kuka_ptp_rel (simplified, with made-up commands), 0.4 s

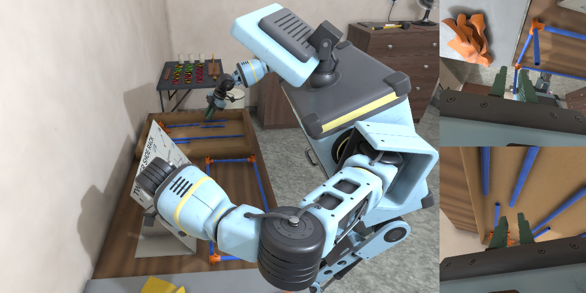R joints 89 95 -81 100 -95 41 -24, 465 -587 79, 50 1 -87, -46 85 -25, 19. L joints 127 47 -99 93 -62 107 -132, 449 278 200, -49 -1 -87, 1 -100 1, 22. Torso joints 390. Base. Camera 416 753 770, -1 -83 -55, -100 3 -3

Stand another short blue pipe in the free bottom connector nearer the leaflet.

R: PTP_REL {A1 -2.99, A2 3.81, A3 -4.90, A4 3.55, A5 -6.41, A6 -20.18, A7 30.10}
